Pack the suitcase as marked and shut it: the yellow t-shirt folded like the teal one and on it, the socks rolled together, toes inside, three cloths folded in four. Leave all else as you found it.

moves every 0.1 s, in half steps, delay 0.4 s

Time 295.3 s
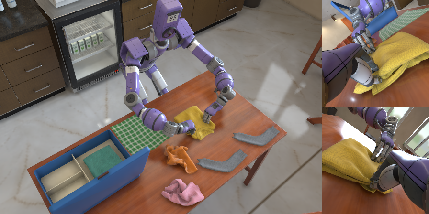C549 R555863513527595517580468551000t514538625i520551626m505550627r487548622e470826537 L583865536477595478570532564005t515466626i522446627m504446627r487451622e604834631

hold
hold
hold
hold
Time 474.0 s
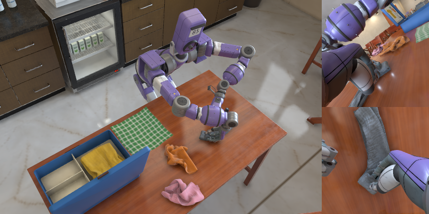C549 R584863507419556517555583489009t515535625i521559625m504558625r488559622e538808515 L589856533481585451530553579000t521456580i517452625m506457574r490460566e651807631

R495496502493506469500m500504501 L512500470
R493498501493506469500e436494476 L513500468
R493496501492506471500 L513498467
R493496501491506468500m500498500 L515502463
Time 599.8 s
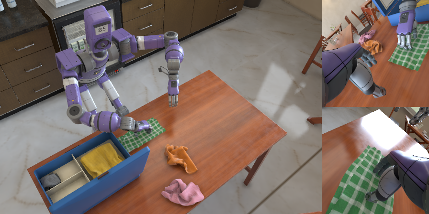C549 R483867510501600501579498561053t515512624i521579625m504580625r488581622e394821507 L526835549500600491496509600068t515495624i521412625m504412625r487411621e526799651

Rt500505500i500495500m500495500r500494499
Rt500505500i500495500m500495500r500494500
Rt500505500i500495500m500495500r500494500
Rt500505500i500495500m500495500
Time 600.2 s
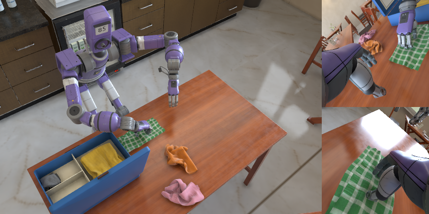C549 R483867510501600501579499561045t515514624i521574625m504575625r488576622e394821507 L526835549500600491496509600068t515495624i521412625m504412625r487411621e526799651

Rt500505500i500495500m500495500r500494500
Rt500505500i500495500m500495500r500494500
Rt500506500i500495500m500495500r500494500
Rt500506500i500495500m500495500r500494500
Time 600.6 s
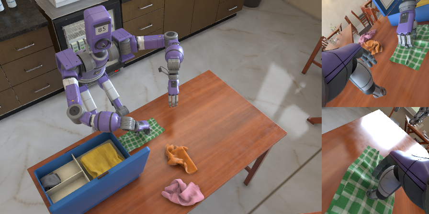C549 R483867510501600501579498561036t515518624i521569625m504569625r488568622e394821507 L526835549500600491496509600068t515495624i521412625m504412625r487411621e526799651

R500504500t500506500i500495500m500495500r500494500
Rt501506500i500495500m500495500r500494500
Rt501507500i500495500m500495500r500494500
Rt501507500i500494500m500495500r500494499
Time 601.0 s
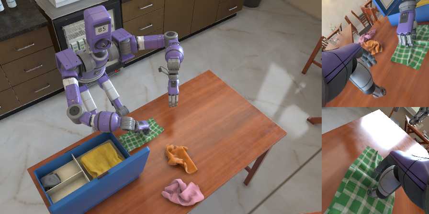C549 R483867510501600501579498561026t515522625i521562625m504562625r488561622e394821507 L526835549500600491496509600068t515495624i521412625m504412625r487411621e526799651

Rt500507500i500494500m500495500r500494499
Rt500507500i500494500m500495500r500494500
Rt500507500i500494499m500495500
Rt500508499i500494498m500495499
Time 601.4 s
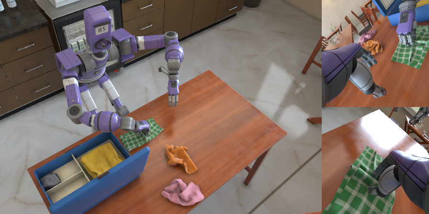C549 R483867510501600501579498561016t515526625i521557626m504557625r488554622e394821507 L526835549500600491496509600068t515495624i521412625m504412625r487411621e526799651

Rt500508500m500496500
Rt500505499i500498500m500499500
Rt501509497i499496498m500498499
Rt501515495i499492497m500496498
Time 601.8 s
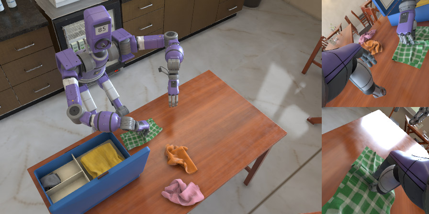C549 R483866510501600501579498561002t515533625i521550625m504550626r488547622e394821507 L526835549500600491496509600068t515495624i521412625m504412625r487411621e526799651

Rt502517495i499491497m500495498
hold
hold
hold
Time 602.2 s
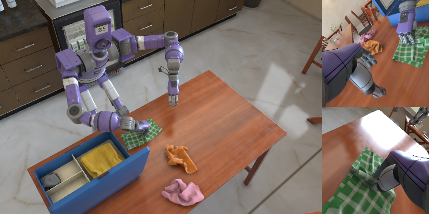C549 R483866510502600501579498561000t515535625i521548625m504548626r488547622e394821507 L526835549500600491496509600068t515495624i521412625m504412625r487411621e526799651

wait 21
R500502500
R500496500
R500490500499500502500e501486496
R500482500
R500478500
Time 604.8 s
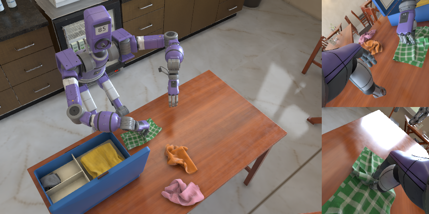C549 R483866510502600501579498561000t514536625i522549625m503548626r488546622e394821507 L526835549500600491496509600068t515495624i521412625m504412625r487411621e526799651

R500474500499500502500
R500474500
R500470500
R500468500
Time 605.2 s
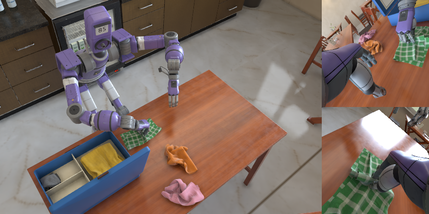C549 R483863510501600501580499561000t514537625i522549625m503548626r488546622e394818506 L526835549500600491496509600068t515495624i521412625m504412625r487411621e526799651

R500464500
R500460500
R500456500
R500452500
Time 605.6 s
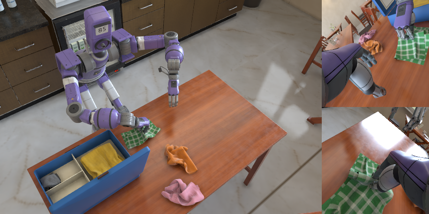C549 R483858510500600500579500561000t514537625i522549625m503548626r488546622e394816506 L526835549500600491496509600068t515495624i521412625m504412625r487411621e526799651

R500450500e503468499
R500448500
R500446500
R500454500
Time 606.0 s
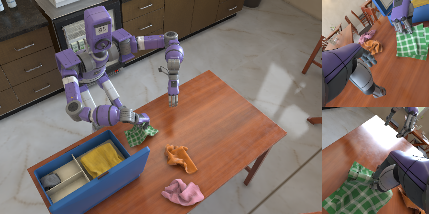C549 R483847510500600500579500561000t514537625i522549625m503548626r488546622e395811506 L526835549500600491496509600068t515495624i521412625m504412625r487411621e526799651

R500466500
R500482500
R502494501
hold
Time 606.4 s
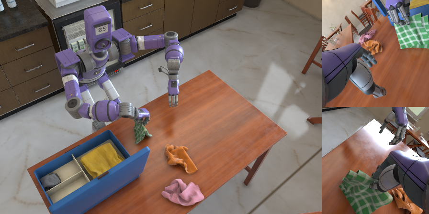C549 R483837510500600500579500561000t514537625i522549625m503548626r488546622e395806506 L526835549500600491496509600068t515495624i521412625m504412625r487411621e526799651

hold
hold
hold
hold
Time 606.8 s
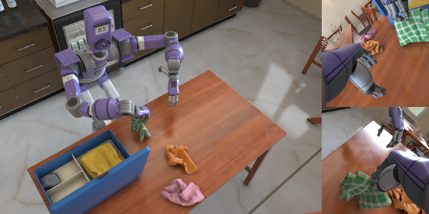C549 R483834510500600500579500561000t514537625i522549625m503548626r488546622e396803506 L526835549500600491496509600068t515495624i521412625m504412625r487411621e526799651

hold
hold
hold
hold
